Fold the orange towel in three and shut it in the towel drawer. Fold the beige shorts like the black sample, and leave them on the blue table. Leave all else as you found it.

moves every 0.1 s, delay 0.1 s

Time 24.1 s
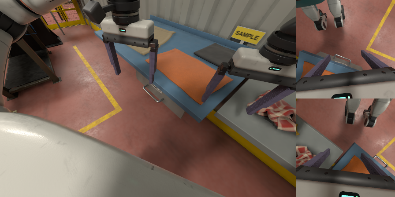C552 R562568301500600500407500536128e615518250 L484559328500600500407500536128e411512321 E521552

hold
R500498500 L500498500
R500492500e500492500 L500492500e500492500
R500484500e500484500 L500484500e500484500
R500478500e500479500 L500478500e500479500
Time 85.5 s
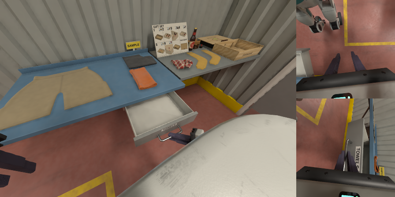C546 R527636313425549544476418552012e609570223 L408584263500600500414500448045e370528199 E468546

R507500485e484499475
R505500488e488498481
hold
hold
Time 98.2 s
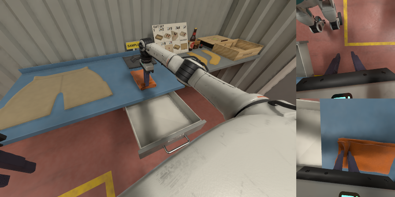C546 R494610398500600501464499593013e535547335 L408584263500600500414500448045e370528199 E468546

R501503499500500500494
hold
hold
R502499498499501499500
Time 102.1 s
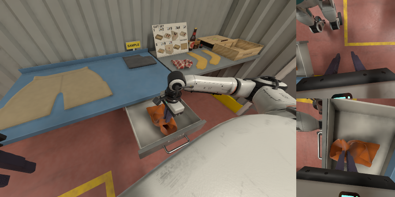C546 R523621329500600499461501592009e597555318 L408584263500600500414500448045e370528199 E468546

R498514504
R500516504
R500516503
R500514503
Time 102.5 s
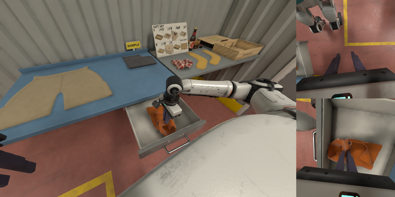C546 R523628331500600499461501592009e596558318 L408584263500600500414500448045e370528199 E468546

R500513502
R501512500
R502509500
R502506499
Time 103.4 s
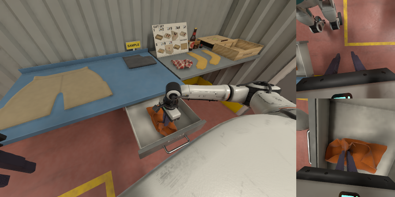C546 R523635331500600500461500592009e596560317 L408584263500600500414500448045e370528199 E468546

R504497493
R507497490
R507499488
R507500488
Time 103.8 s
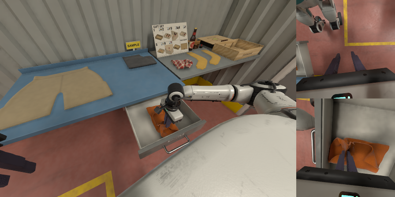C546 R525634328500600500461500592009e598558316 L408584263500600500414500448045e370528199 E468546

R507501488
R505502491
R503502495
R502501498
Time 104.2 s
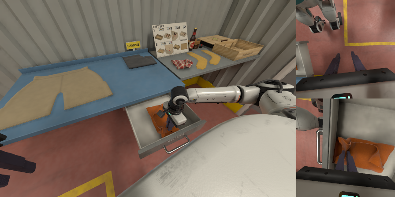C546 R528634324500600500461500592009e601556314 L408584263500600500414500448045e370528199 E468546

hold
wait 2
R499500501500500500531
R499500503
R498499504
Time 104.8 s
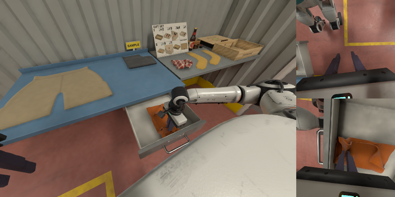C546 R528634323500600500461500592009e602556314 L408584263500600500414500448045e370528199 E468546

R498495505
R498488505
R497482506
R496476508
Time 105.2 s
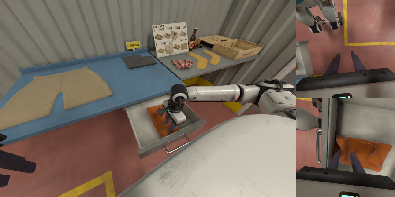C546 R527632325500600500461500592040e601556314 L408584263500600500414500448045e370528199 E468546

R495472511
R494474514
R493480515
R496489509
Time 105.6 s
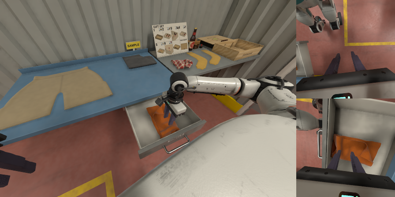C546 R525621330500600500461500592040e599554317 L408584263500600500414500448045e370528199 E468546

R499496503
hold
hold
R496508504505499502492
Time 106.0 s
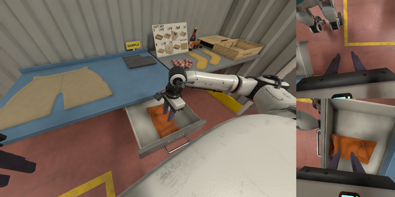C546 R524618332500600500461500592040e598554318 L408584263500600500414500448045e370528199 E468546

R493516508509499504500
R492521511510499505492
R491524513511499505500
R492524512510500504492
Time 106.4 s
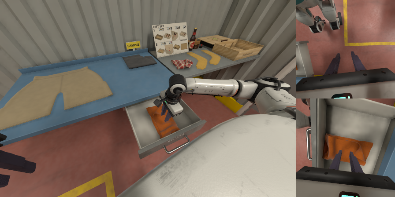C546 R521625336494599512460487590032e599556316 L408584263500600500414500448045e370528199 E468546

R494521509508500504500
R496517506506500503492
R498513504504500502492
R499509502
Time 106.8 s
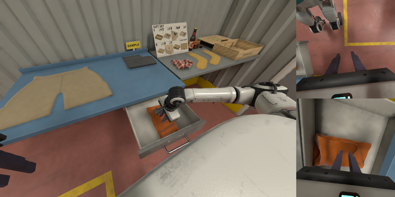C546 R518634340490597523460475588016e599559315 L408584263500600500414500448045e370528199 E468546

R500506501500500500493
R500503500
R500501500500500500497
hold
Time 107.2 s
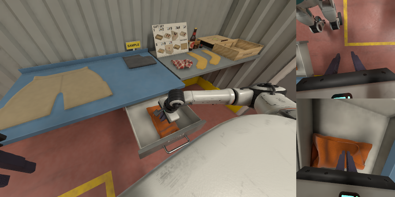C546 R518636340489597523461474588000e599560314 L408584263500600500414500448045e370528199 E468546

hold
R500501500
R500502500
hold
hold
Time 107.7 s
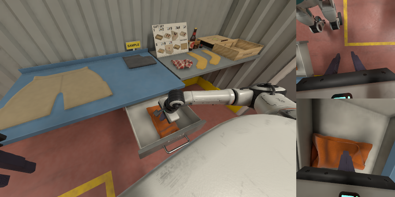C546 R518636340489597524461474588000e599560314 L408584263500600500414500448045e370528199 E468546

hold
R500501500
R500502500
hold
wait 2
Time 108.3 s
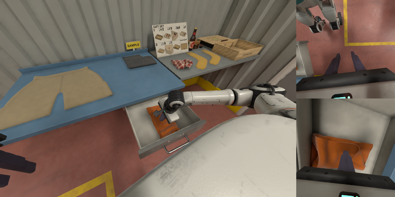C546 R518637340489597523461474588000e599560314 L408584263500600500414500448045e370528199 E468546

R500501500
R500502500
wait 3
R500501500
R500502500
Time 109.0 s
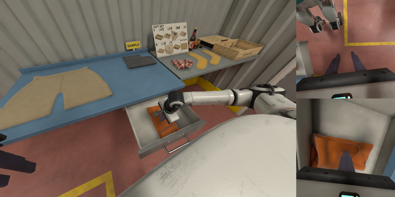C546 R518637340489597523461474588000e599560314 L408584263500600500414500448045e370528199 E468546

hold
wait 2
R500501500
R500502500
hold
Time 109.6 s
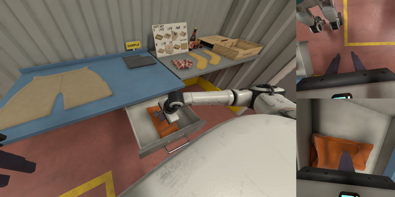C546 R518638340489597524461474588000e599561314 L408584263500600500414500448045e370528199 E468546

hold
hold
R500502500
R500503500
hold
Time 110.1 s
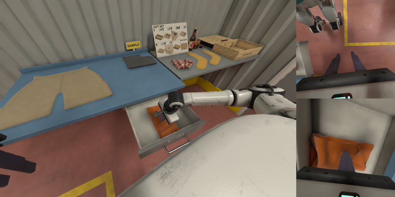C546 R518638340489597524461474588000e599561314 L408584263500600500414500448045e370528199 E468546

hold
R500501501
R499500503
R497500506
R496501509
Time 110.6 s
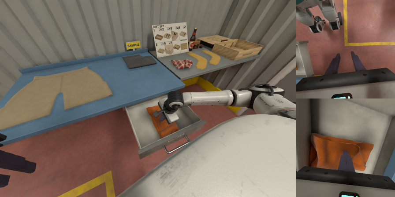C546 R518638341489597523460474588000e599561314 L408584263500600500414500448045e370528199 E468546

R495501511
R495501512
R495501512
R496500510
